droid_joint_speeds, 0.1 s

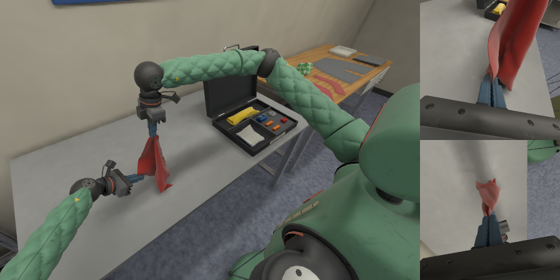R joints 106 10 -86 96 -74 86 -3, 662 232 311, 0 14 -99, -100 0 0, 2. L joints 96 76 -110 114 -34 44 -78, 676 321 102, 13 -86 -50, -99 -15 0, 2. Torso joints 596. Base. Camera 144 409 772, 54 -48 -69, -63 -77 4

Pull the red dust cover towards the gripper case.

[0.00, 0.00, 0.00, 0.00, 0.00, 0.00, 0.00, 0.99, 0.26, 0.05, -0.02, -0.04, -0.50, 0.44, 0.46, 0.95, 0.000, 0.000, 0.000, 0.00]
